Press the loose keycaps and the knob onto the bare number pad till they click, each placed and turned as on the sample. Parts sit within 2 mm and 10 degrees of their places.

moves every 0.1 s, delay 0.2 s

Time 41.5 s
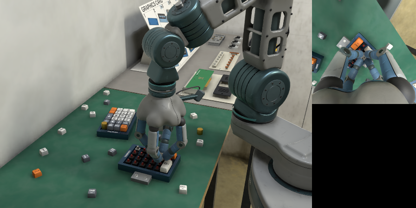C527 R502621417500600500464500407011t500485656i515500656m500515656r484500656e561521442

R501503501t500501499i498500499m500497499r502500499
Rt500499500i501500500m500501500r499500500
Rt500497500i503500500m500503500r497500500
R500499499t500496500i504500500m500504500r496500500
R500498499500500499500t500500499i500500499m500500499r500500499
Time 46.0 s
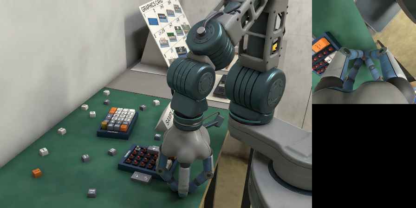C527 R515630399499600500489500401013t500485657i516500656m500516656r484500657e557521438

R500494500500497500500
R500488501500493500500
R498481506500484500500
R496477511500474500500
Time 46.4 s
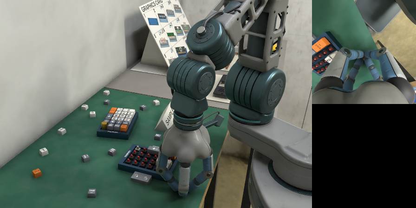C527 R515629399499600500490500400011t500486656i515500656m500516656r485500657e558521439

R494478519500465499500
R492482526501459499500
R490491530501456500500
R490499530500456501500
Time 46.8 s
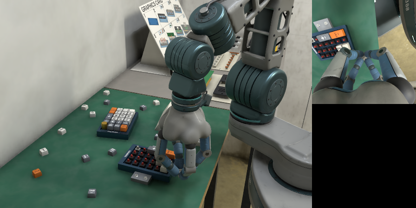C527 R514620403500600499526499404011t500486656i515500656m500516656r485500657e564521444

R492503526500459500500
R494505520501463500500
R495507512501473501500
R497507507500483501500
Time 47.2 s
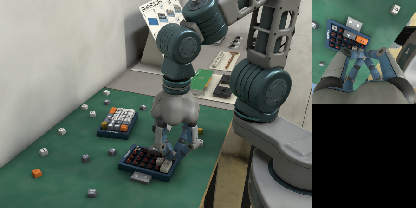C527 R510618416500600499579499438011t500486656i515500656m500516656r485500657e567521445

R499504504500491500500
R500501501
hold
hold
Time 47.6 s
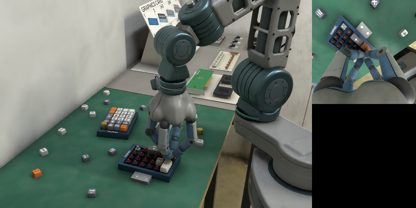C527 R509621420500600499593500464011t500486656i515500656m500516656r485500657e567521445

R500502500t500504498i492500496m500492497r508500496
R500503501t500501500i497500499m500497499r503500499
R500502501t500499500i501500500m500501500r499500500
Rt500497500i503500500m500503500r497500500
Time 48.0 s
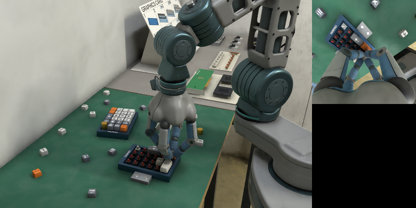C527 R509621420500600500593500464011t500485656i515500656m500516656r485500657e567521445

R500499500t500496500i504500500m500504500r496500500
R501498500t500500499i500500499m500500499r500500499
R505495498499500496500t500494500i506500500m500507500r493500500
R510493496497500491500t500493500i507500500r493500500
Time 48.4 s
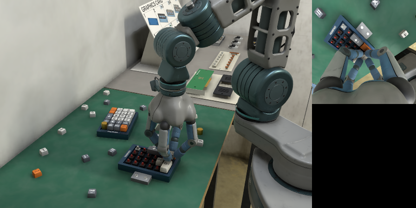C527 R508621420500600500593500464017t500483656i518500657m500519657r482500657e566521445

R511496495496500490500t500492501i507500501r492500501
R510500496496500490500i505500501m500504501
R506502498497500493500t500498501
R501503499r499500500
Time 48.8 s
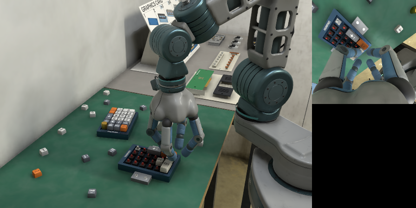C527 R512619418510599496593490464030t500476657i524500657m500524657r476500657e565521444

R499504500
R498506501
R498508501
R498511501t500497501
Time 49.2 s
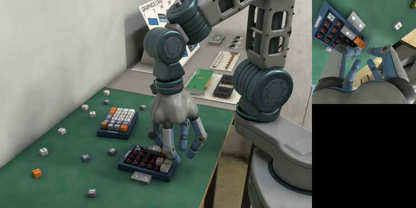C527 R514620418516599494592483465033t500474657i526500657m500526657r474500658e562521444

R500511501
R501508500t500492504
Rt500490505
Rt500488506
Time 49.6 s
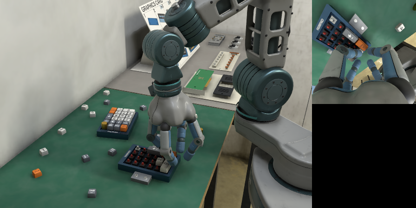C527 R512622418514599494592484464027t500480654i526500657m500526657r474500657e561521443

R501506500t500490505i499500500m500499500r501500500
R497499501500501499500t500495503i494500498m500494498r506500498
R489493502500503499500t500499501i489500496m500490496r511500496
R474489504501506500500t500496502i501500500m500501500r499500500
R461488505502510501500i504500501m500504501r496500501
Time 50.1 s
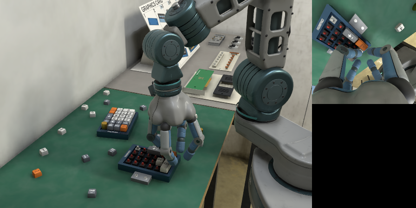C527 R512621418515599494592484464028t500478655i525500657m500525657r475500657e561521443

R450493507503514502500e468506495
R443498509504516503500
R441500510504517504500m500501501
R440500508504517505500
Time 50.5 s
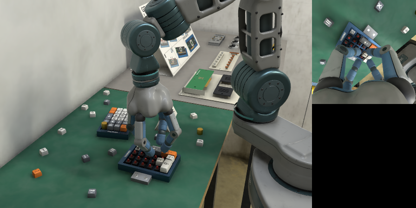C527 R496617421513599495586486451031t500475657i524500657m500525657r475500657e551522441

R443501507503517505500
R449502507503517505500
R458507506503516505500
R467511505502514505500
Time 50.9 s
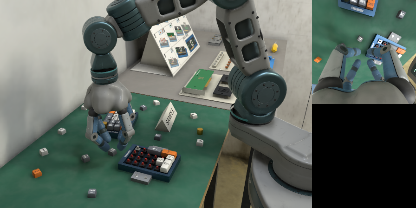C527 R471617424507600497571493430032t500475657i525500657m500526658r474500657e533527438

R479513503502510504500
R489512501501507503500
R496507499
hold
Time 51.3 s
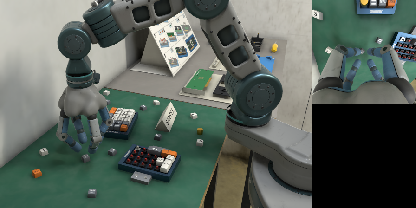C527 R456621427501600499556499417032t500475657i525500657m500526658r474500657e523532435

hold
hold
R500511500t500502500i498500500m500497499r502500500
R500520501t500505498i494500498m500492497r506500498
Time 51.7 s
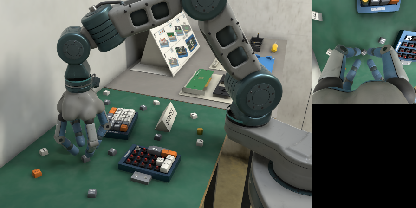C527 R455623427500600500553500415032t500475657i525500657m500526658r474500657e522532435

R500517500t500505500i491500500m500495500r509500500
R500508500i497500501r506500501
Rt500502501i498500501m500498501r502500501
R500501500t500504501i497500501m500496501r503500501
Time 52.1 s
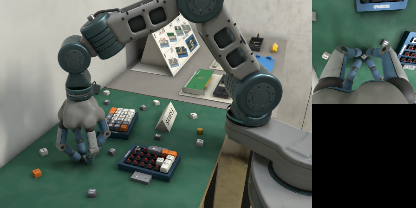C527 R455629427500600500554500416025t500478657i523500656m500522656r477500656e520533435

Rt500505500
Rt500502499i496500499m500497499r504500499
Rt500506497i491500496m500491496r510500496
Rt500501500i498500500m500498500r501500500
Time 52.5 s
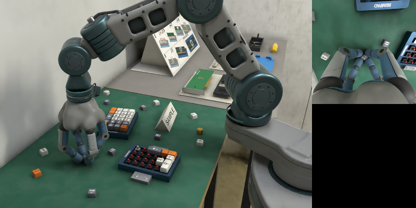C527 R455630427500600500554500416016t500482658i518500658m500518658r483500658e520534435

Rt500502500i497500499m500497499r503500499
Rt500504498i492500496m500493496r508500496
R500499500500501500500t500506497i489500495m500490495r511500495
R502492500500502500500t500505497i491500495m500492496r509500495
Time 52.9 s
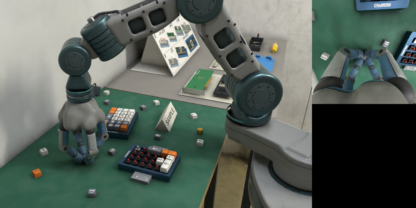C527 R455630427500600500554500416014t500484657i516500658m500517658r484500658e520534435

R504484499500505500500t500504498
R511476497500511500500m500492496
R521473494500518500500t500505498i490500495m500491496r510500495
R534479490500525500500t500506497i489500494m500489495r511500494
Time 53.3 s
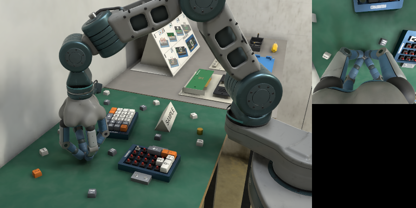C527 R456626427500600500550500414012t500485656i515500657m500516657r485500657e522532435

R543488488500530499500
R545496488500531499500
R542501489500531499500
R535505491500529499500
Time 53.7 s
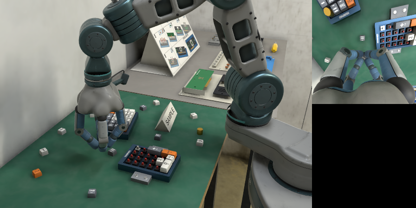C527 R467618424499600500523500403011t500485656i515500657m500515657r485500657e536525435

R527508492499526499500
R518510494499519499500
R510510497500512499500
R504506499500506499500
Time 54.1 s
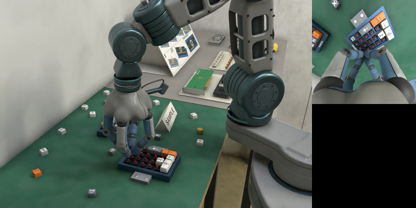C527 R485619419499600500475500403011t500485656i515500657m500515657r485500657e547522436

hold
hold
R501502500t500505498i492500496m500492496r508500496
R501504500t500502500i497500499m500497499r503500499
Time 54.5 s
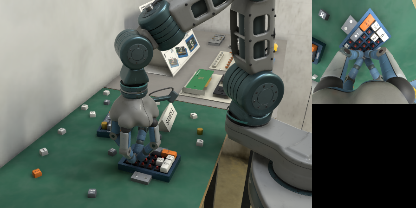C527 R487622418500600500463500407011t500485656i515500657m500515657r485500657e548522436

Rt500499500i501500500m500501500r499500500
R500501500t500497500i503500500m500503500r497500500
R500499500t500495500i505500500m500505500r495500500
R501497499500500499500t500500499i499500500m500499500r501500500
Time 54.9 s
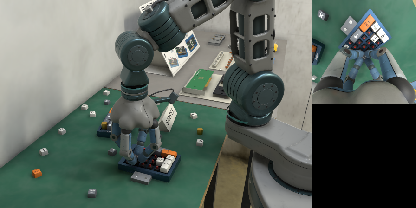C527 R488623418500600500464500407013t500484657i516500657m500516657r484500657e548522436

R505492497498500496500t500494500i506500500m500506500r494500500
R509489496497500492500t500493500i507500500m500507500r493500500
R510492497496500490500t500493501r492500500e492503505
R509498497496500490500t500496501
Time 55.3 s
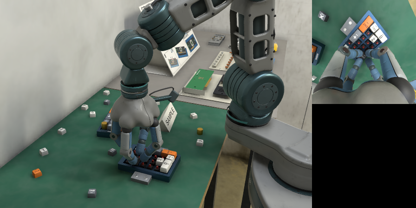C527 R489621417502600499464500407018t500481656i519500657m500519657r482500657e548522436

R506502499497500493500
R502503499m500501500
R500505499
R499506501
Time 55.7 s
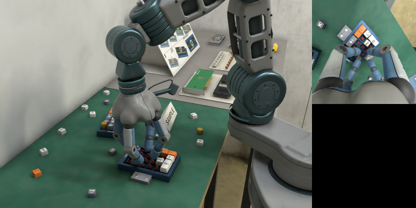C527 R493620416515599494464500407033t500474657i526500657m500526657r474500657e545523438

R497508501
R498511501
R499510501r494500503
R501508500r491500505
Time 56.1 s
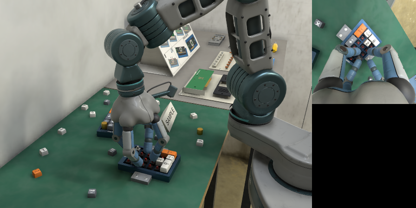C527 R492621416515599494464500407033t500474658i526500657m500526657r478500655e543523437

Rr489500506
Rr487500507
R503505500r488500506
R506499502t500504498i496500498m500495498r495500503
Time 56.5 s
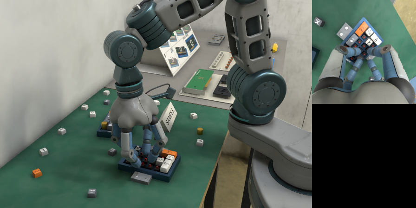C527 R491622417514599494464500407033t500474658i526500657m500526657r481500653e542524437

R510493505500499499500t500501500i499500500m500499500r493500504
R518490513500499500500r494500504
R527488520501499502500t500498501i501500501r497500502
R535491526501498503500i501500501r499500501
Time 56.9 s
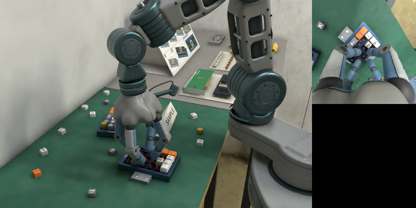C527 R494620418514599494465500406029t500476657i524500656m500524657r476500656e545523438

R540496530501498504500
R542499532501498504500r501500499
R542500531502497504500
R539502529502497503500
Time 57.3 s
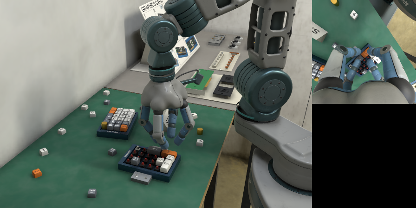C527 R509617430509600496467499406032t500474658i526500658m500525657r473500658e564521444

R536504527502498503500e543501511
R529508522502498503500e534500509
R523511516502498503500e524500504
R513512509501498502500e513499502
